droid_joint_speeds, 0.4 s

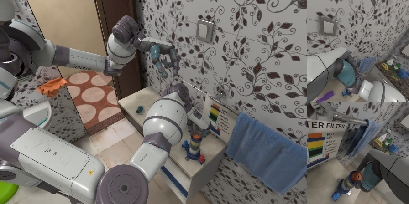R joints 87 41 -79 98 37 -97 103, 779 -217 939, 2 1 -100, 67 -74 0, 13, tips 15 34 152, 24 81 154, 9 54 81. L joints 73 19 -39 122 39 -85 90, 660 -125 1260, 8 -76 -64, -99 -11 0, 9, tips 22 -37 154, 24 -79 155, 9 -55 92. Torso joints 509. Base. Camera 454 -675 1616, 18 73 -66, 96 -26 -3

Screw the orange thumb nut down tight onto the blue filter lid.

[-0.04, -0.12, 0.09, -0.13, 0.03, -0.31, 0.34, 1.00, 0.007, 0.004, -0.001, 0.001, 0.002, 0.003, 0.000, 0.004, -0.005, 0.00, 0.00, 0.00, 0.00, 0.00, 0.00, 0.00, 0.92, 0.000, 0.000, 0.000, 0.000, 0.000, 0.000, 0.000, 0.000, 0.000, 0.000, 0.000, 0.000, 0.000]
